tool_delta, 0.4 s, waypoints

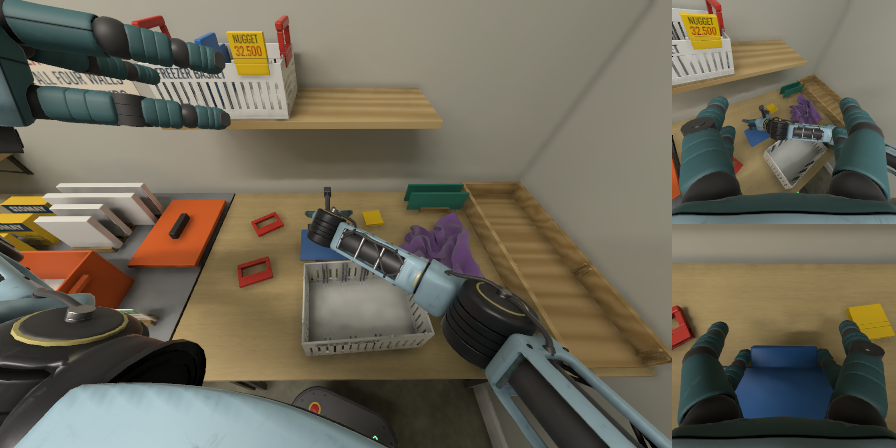R -21 504 470, -1 67 74, 100 -1 2, 112, tips 19 -66 131, 19 66 132, -19 46 134, -19 -47 133. L -144 71 218, 62 39 68, 78 -22 -58, 112, tips 19 66 131, 19 -66 131, -19 -66 131, -19 66 131. Base. Head 20 48. Camera 570, 0 75 67, 100 0 0

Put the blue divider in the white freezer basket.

R524500445500491500500t500500500i500500500m500496500r500504500 L500501500500500500500 E500500
